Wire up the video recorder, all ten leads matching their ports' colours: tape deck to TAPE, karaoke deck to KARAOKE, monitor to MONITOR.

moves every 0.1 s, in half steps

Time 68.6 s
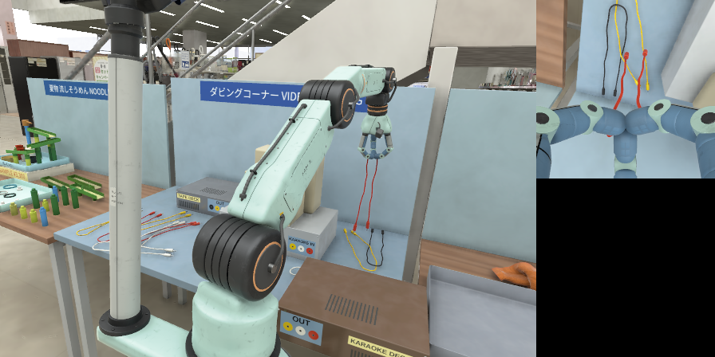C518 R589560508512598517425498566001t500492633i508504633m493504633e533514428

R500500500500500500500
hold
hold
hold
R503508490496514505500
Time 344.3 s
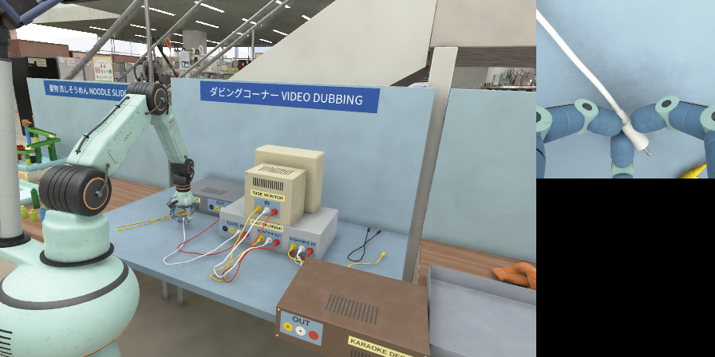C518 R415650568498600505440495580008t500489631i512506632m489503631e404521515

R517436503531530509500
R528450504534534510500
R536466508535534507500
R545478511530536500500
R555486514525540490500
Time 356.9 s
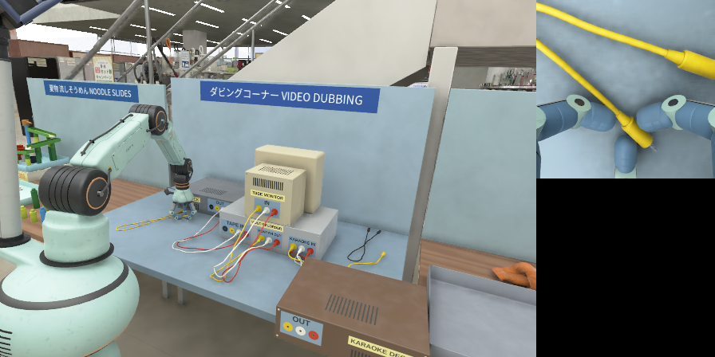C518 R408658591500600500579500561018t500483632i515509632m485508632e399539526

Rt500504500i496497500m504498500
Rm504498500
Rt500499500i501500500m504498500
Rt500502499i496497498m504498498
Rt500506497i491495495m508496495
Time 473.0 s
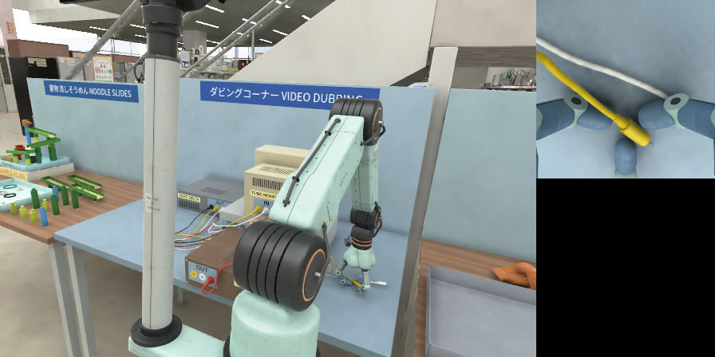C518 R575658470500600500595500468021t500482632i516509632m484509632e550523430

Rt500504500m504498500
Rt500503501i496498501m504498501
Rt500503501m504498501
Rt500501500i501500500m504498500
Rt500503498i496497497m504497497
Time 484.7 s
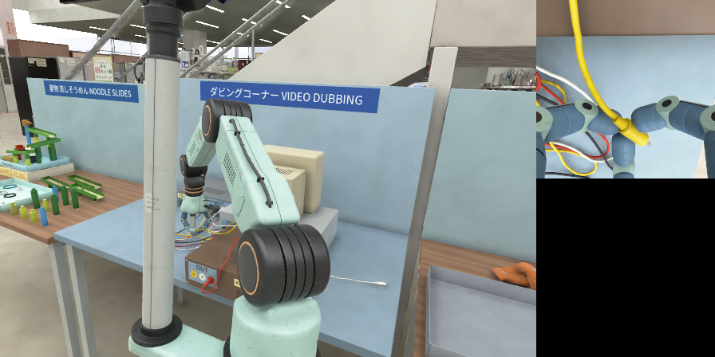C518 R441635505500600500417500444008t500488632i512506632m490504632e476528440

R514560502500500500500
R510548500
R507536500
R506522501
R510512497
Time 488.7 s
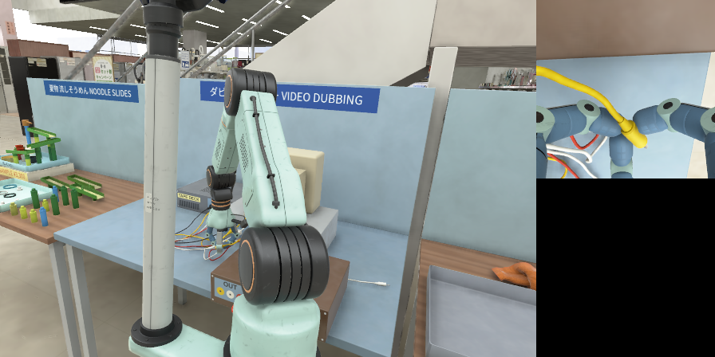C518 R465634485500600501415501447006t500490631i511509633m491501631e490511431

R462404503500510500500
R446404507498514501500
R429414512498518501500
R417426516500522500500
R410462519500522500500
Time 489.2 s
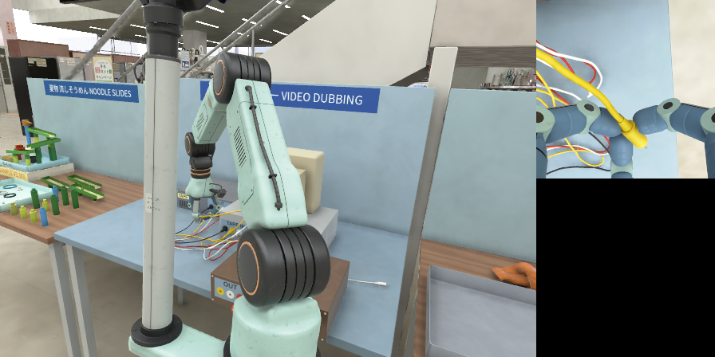C518 R448611487500600501408500462006t500490631i511509633m491501631e486504423

R405510520498522501500
R414556521498522501500
R430586519500520500500
R445600516501518502500
R453606514501516502500m510498494
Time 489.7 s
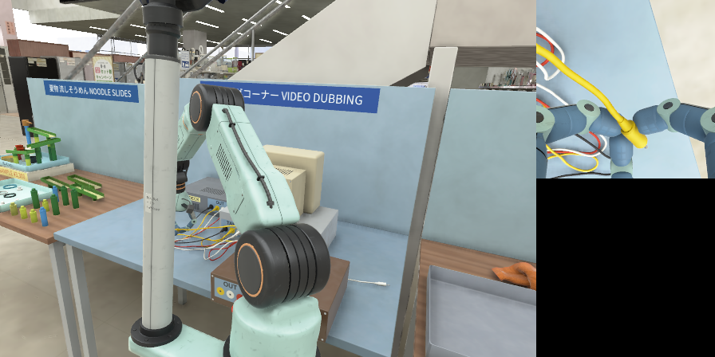C518 R428629492500600500402500480006t500490631i511509633m491501631e472520431

R464604512501512502500
R476594508
R488576507
R492562503
R497542502
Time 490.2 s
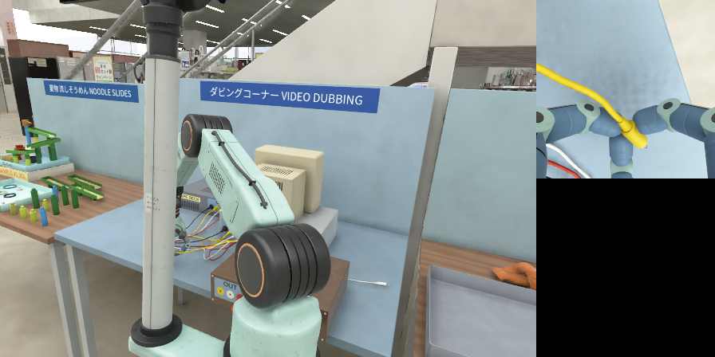C518 R422651494500600500401500484006t500490631i511508633m491501631e465536438

R498530501
R498524501
R500526500m509497494
R500520500t500503498i494496496m505499497
Rt500499500i500500501m500501500
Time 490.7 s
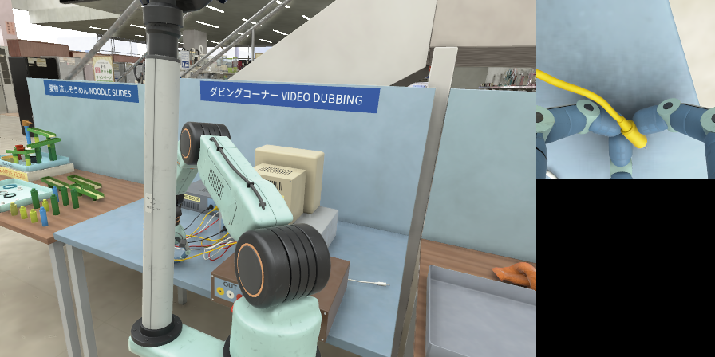C518 R422657494499600500401499483007t500489631i512509633m490501631e464541440

Rt500498500i502501500m498501500
Rt500496500i503502500m497502500
Rt500492501i506503499m493506501
Rt500491501i507503499m493507501
Rt500495500i503500499m495506501
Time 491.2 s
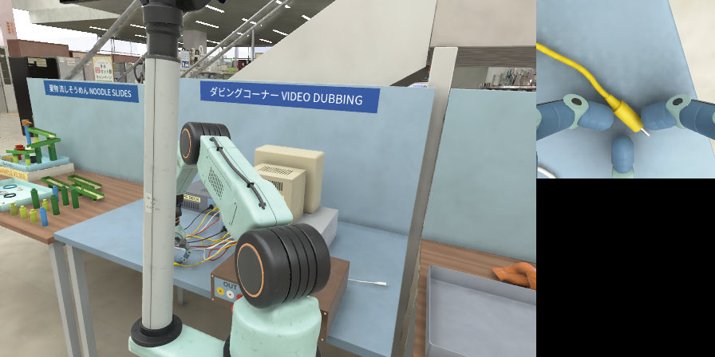C518 R422657494499600500401499483024t500480633i519512633m483508632e464541440

Rt500499500
R500498500
R500496500
R500486500
R500472500
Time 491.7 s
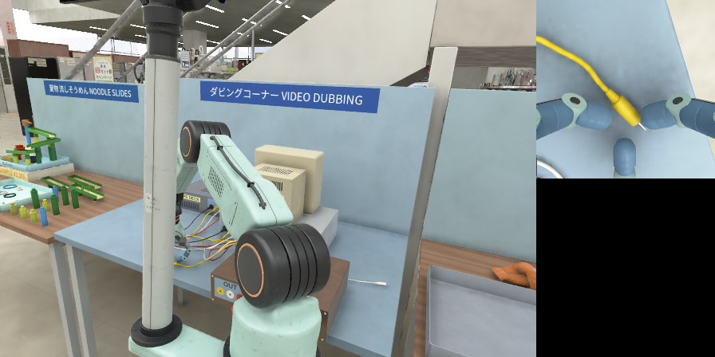C518 R422654494499600500401499483025t500480632i518511632m482510632e464540439

R500458500
R500448500
R500458500
hold
hold
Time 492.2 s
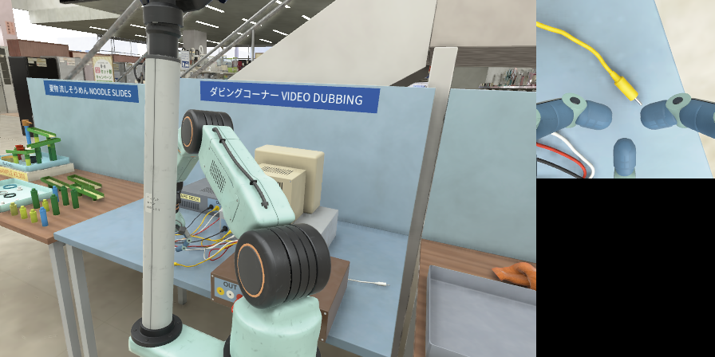C518 R422645494499600500401499483025t500480632i518511632m482510632e465534437

R500496500
R502474499
R504448499
R509416499500504500500
R515396497500510500500
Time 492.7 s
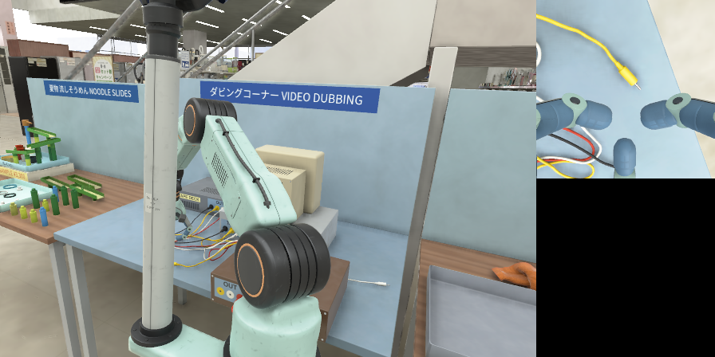C518 R423631494499600501401499486025t500480632i518511632m482510632e468527434

R531400495500530500500
R549422496499552498500
R563442498499564498500
R568462498499566498500
R572478497500568500500
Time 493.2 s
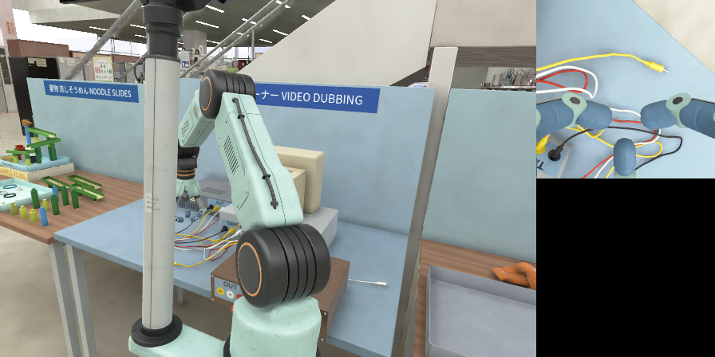C518 R438614493500600501407499537025t500480632i518511632m482510632e478512428

R572486497500568500500
R570490498499568498500
R569492499499568498500
R566494499500568500500
R566494499500570500500
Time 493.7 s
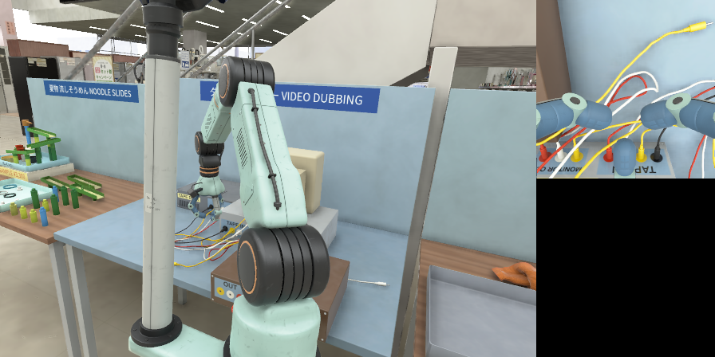C518 R457612492499600501448499586025t500480632i518511632m482510632e488505425

R566494499499570498500
R568494498499570498500
R568494498500570500500
R568492498500570500500
R568492498499570498500
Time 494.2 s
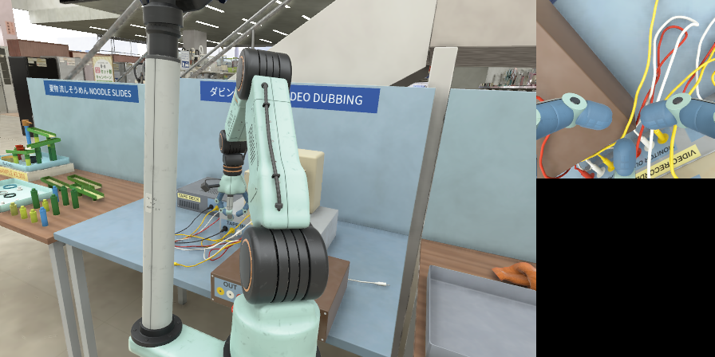C518 R476610492500600500512500599025t500480632i518511632m482510632e497501423

R570492498499570498500
R573492499500568500500
R578492498500568500500
R583492499499568498500
R585492497499564498500
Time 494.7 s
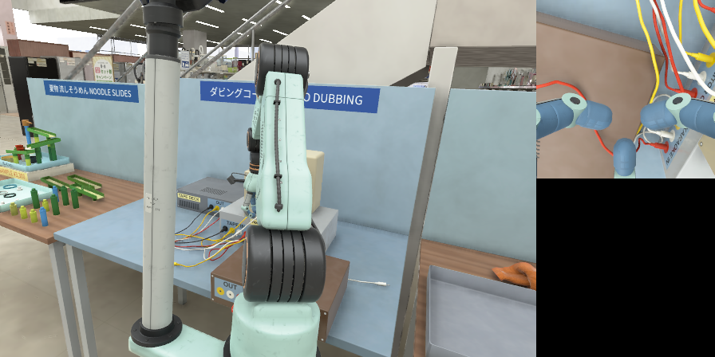C518 R497608491500600500569501572025t500480632i518511632m482510632e506499420

R573494499500550497500
R556494499500536497500
R529496499500518500500
R509498499500506500500
hold
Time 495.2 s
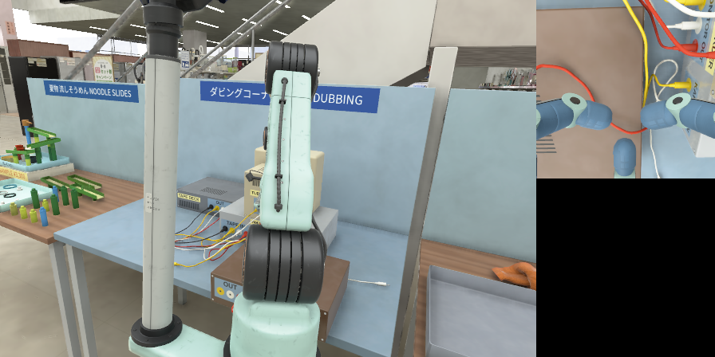C518 R507607491500600500584500555025t500480632i518511632m482510632e511498419

hold
hold
B501495500
B503487500
B505479500
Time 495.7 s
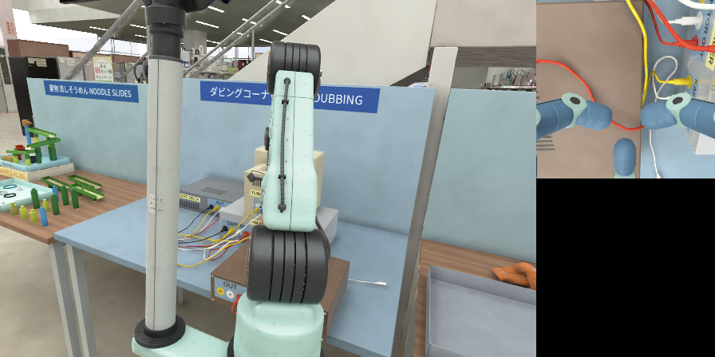C518 R510607490500600500584500555025t500480632i518511632m482510632e513498418

B506475500
B506475500
B504480500
B502489500
hold
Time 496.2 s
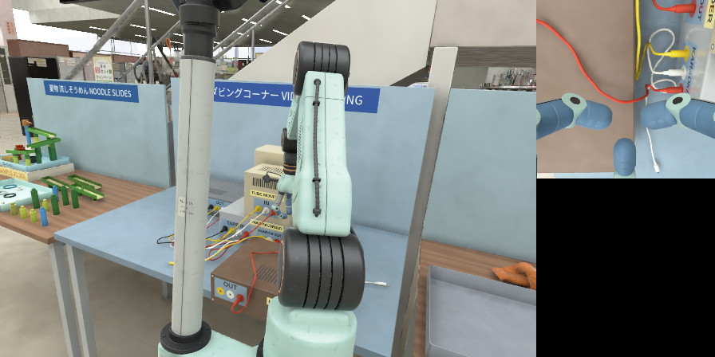C518 R521607488500600500584500555025t500480632i518511632m482510632e524498416

hold
hold
hold
R503500500
hold
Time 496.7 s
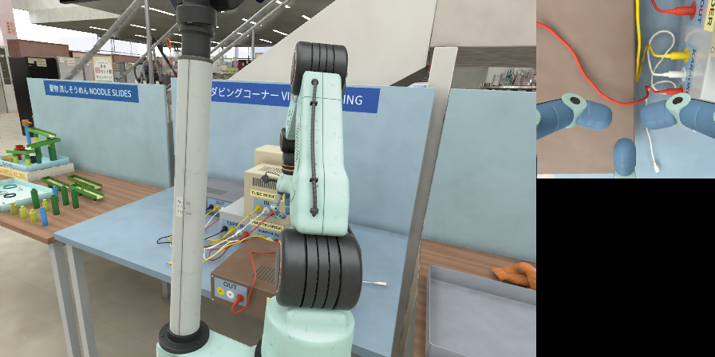C518 R520607488500600500584500555025t500480632i518511632m482510632e524498416

hold
hold
hold
R525504494
R555508487
R588514478
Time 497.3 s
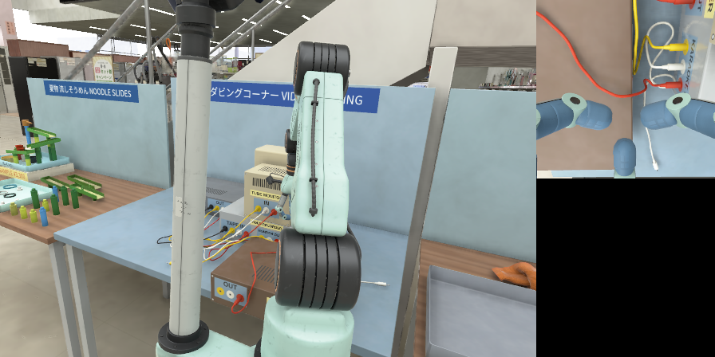C518 R525608487500600500584500555025t500480632i518511632m482510632e526498415

R610518471
R619520470500502500500
R619520473500506500500
R619528473499512498500
R617538474499518498500
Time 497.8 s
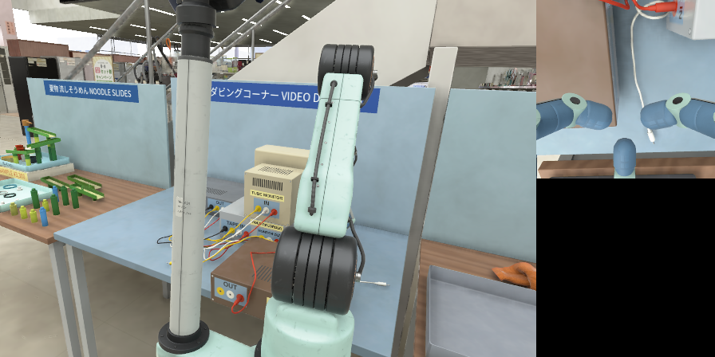C518 R557614479499600500586501551025t500480632i518511632m482510632e539499414

R612550477500524497500
R609560480500528497500
R600570484500528500500
R594578486500526500500
R589586487500524497500
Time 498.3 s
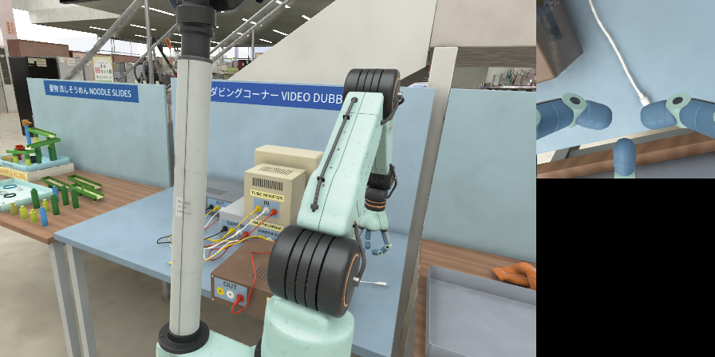C518 R586631474499600500596501529025t500480632i518511632m482510632e555510420

R579586489500522497500
R552580494500516497500
R522564496502508499500
R504536499502504499500
hold
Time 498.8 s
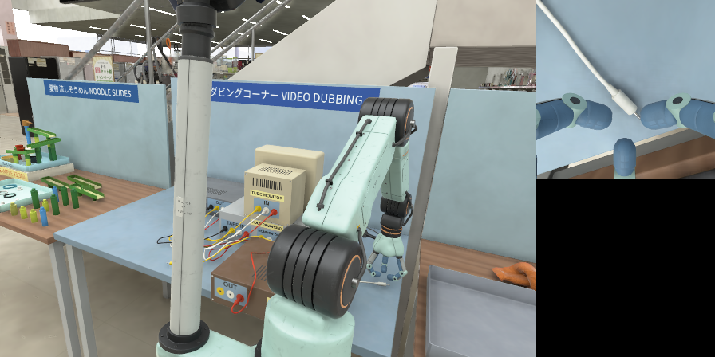C518 R598649473499600500599501517025t500480632i518511632m482510632e565523425

R498500501
hold
R497502500
R489514498
R482528496500502500500
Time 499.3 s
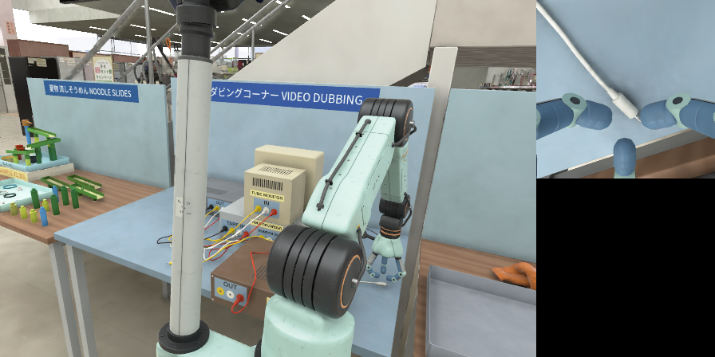C518 R597651473500600500599500517025t500480632i518511632m482510632e565523426

R488534497
R496532498
R500526500
R500520500
hold
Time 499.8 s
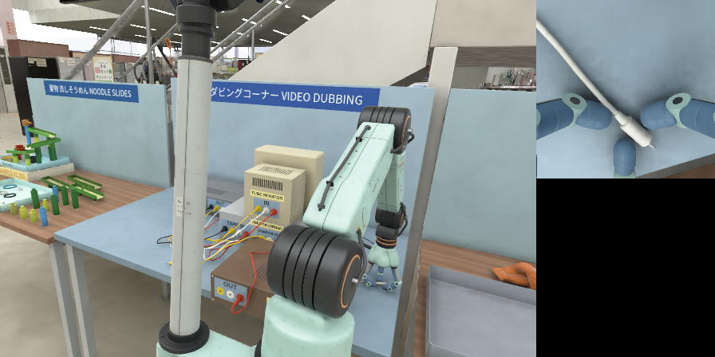C518 R595658472500600500599500516025t500480632i518511632m482510632e566527428

R500504500
Rt500505501i497498501m504499501
hold
Ri496498501m504498501
Rt500504500i496498500m504498500
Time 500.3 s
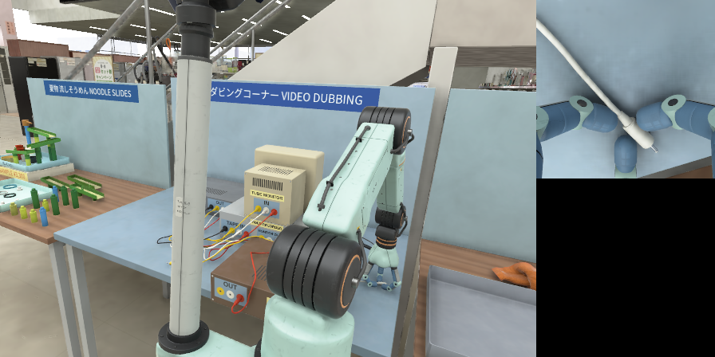C518 R595658472500600500599500516017t500485632i515509632m485508632e566527428

Ri496498500m504498500
Rt500499500i501500500m504498500
Rt500501499i498498499m502499499
Rt500504497i493496496m507496496
Rt500508495i488494492m510494492
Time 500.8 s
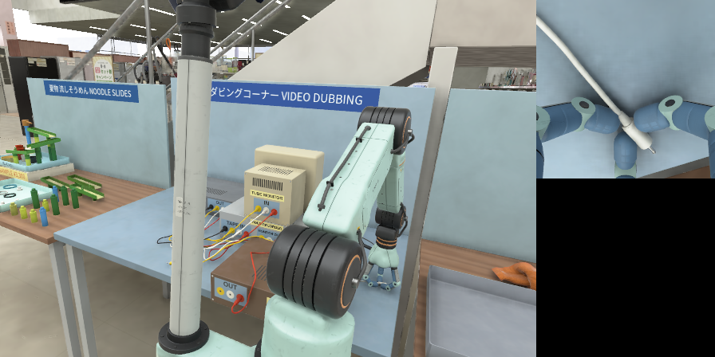C518 R595658472500600500599500516012t500487632i514507632m488506632e566527428

Rt500508495i488494492m511494492
Ri489494493
Rt500506497
Rm509497494
Ri489494494
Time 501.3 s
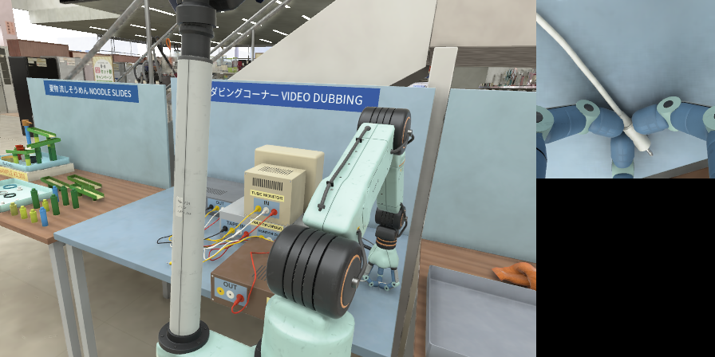C518 R595659472500600500599500516007t500490630i513507631m490503630e566528428

hold
R500500500
R500494500500502500500i488493493
R502484499t500506497m510498495
R503464498
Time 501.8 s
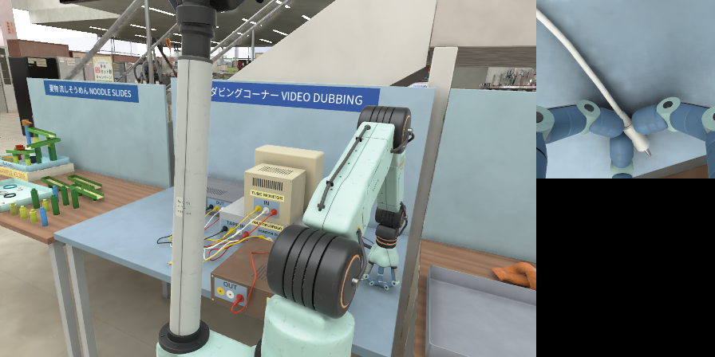C518 R595657472500600500599500515007t500490631i512507632m490502630e565526428

R509448496m510498494
R521430495t500506496i488492492m510497494
R533418491
R538404487497502500500t500507496
R538398487497504500500
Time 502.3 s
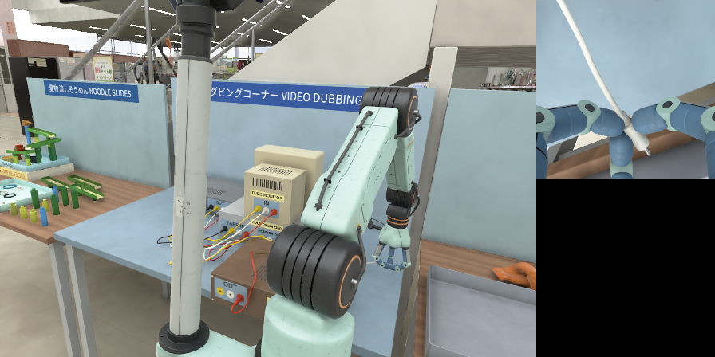C518 R601637470500600500599500514006t500490631i512507632m490502631e564515420

R535390487500504500500
R531390488500504500500i487492491m511498493
R529390489500504500500
R526392488498504501500
R526390488498506501500
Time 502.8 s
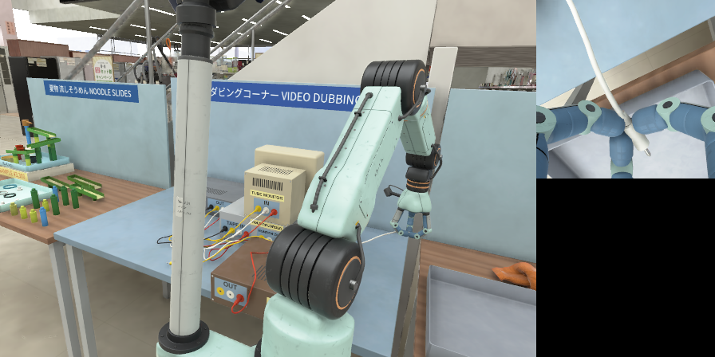C518 R610607467500600500599500511006t500491631i512508632m490502631e560504409

R525388490500506500500
R525392490500504500500
R522394489498504501500
R519412491
R514440495500502500500
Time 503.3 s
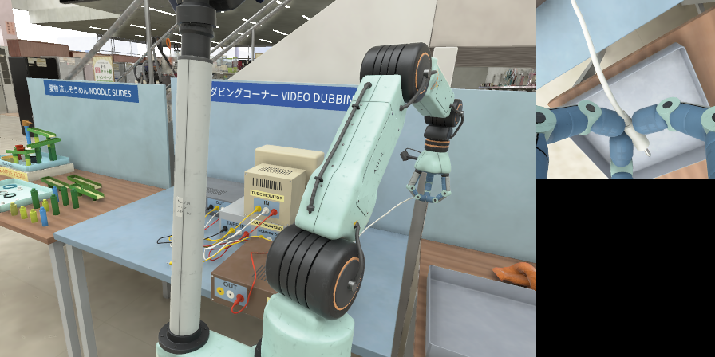C518 R616579464500600500600500506006t500491631i512508632m490502631e558498402

R508468497
hold
hold
hold
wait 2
R497498502
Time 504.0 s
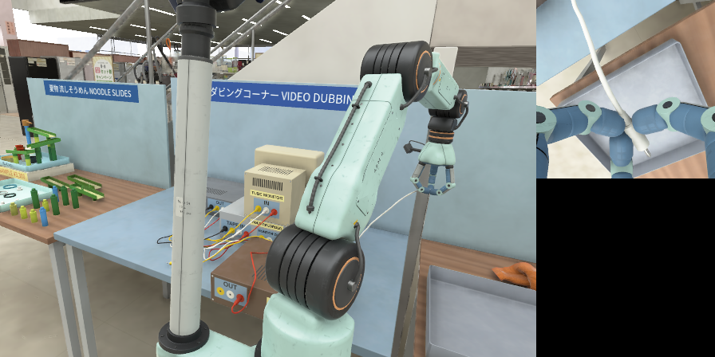C518 R616575463500600500600500506006t500491631i512508632m490502631e558498402

R480488507500490500500
R459472512500478500500
R433456520500464500500
R414444528500454500500
R405438530500452500500
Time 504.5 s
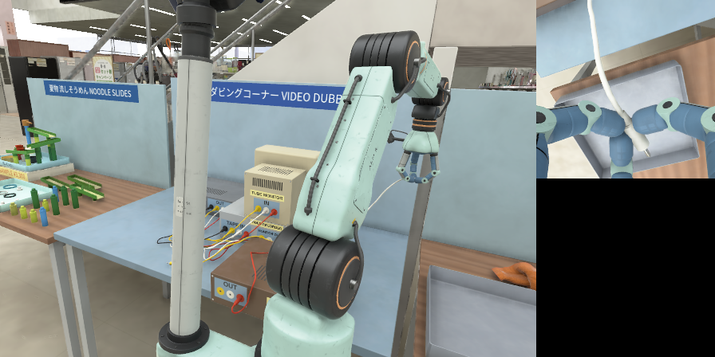C518 R603566467500600500595500530006t500491631i512508632m490502631e550494400

R405438530498450501500
R405438530498450501500
R407440528500450503500
R404442528500450503500
R398448527500450503500
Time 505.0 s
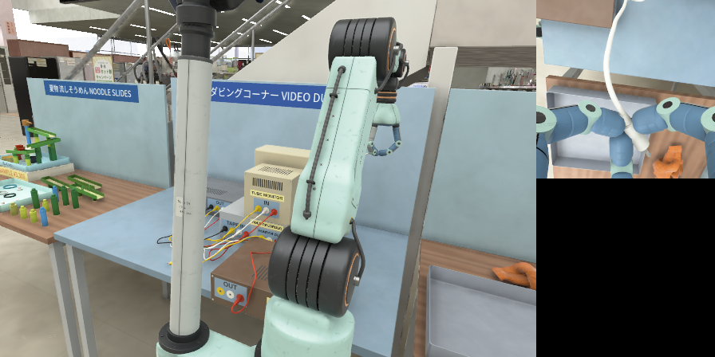C518 R577550475500600499571500571006t500491631i512508632m490502631e539489398

R394456525501450502500
R394468521500450500500
R390478519498450501500
R386486517500448503500
R385496515500448503500
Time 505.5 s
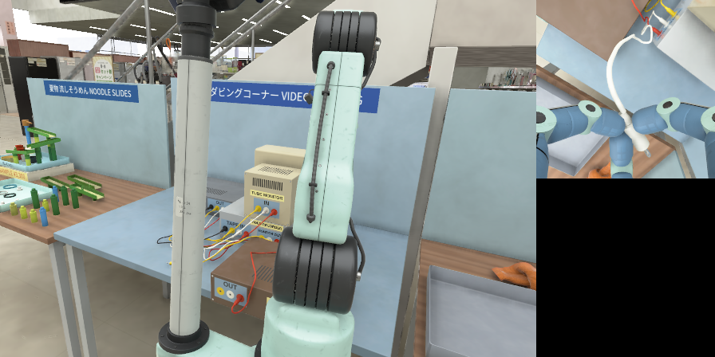C518 R550542480501600499535500594006t500491631i512508632m490502631e530487396

R385500512500448503500
R384504511500448503500
R385506509501448502500
R384510508501446502500
R386514507500448503500
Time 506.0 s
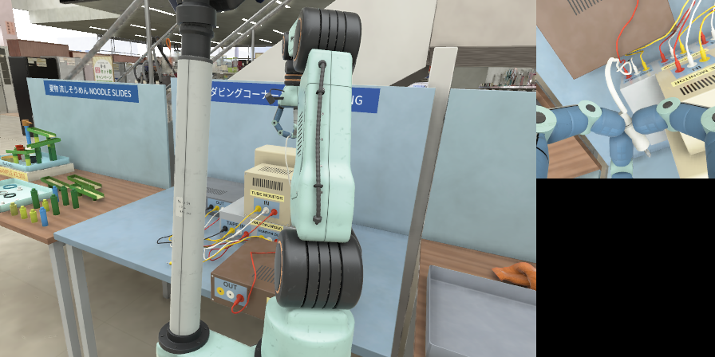C518 R519542483501600500485500599006t500491631i512508632m490502631e523487397

R387522501498448501500
R390530496498450501500
R396540489500454503500
R401550483500454503500
R409556477500456503500
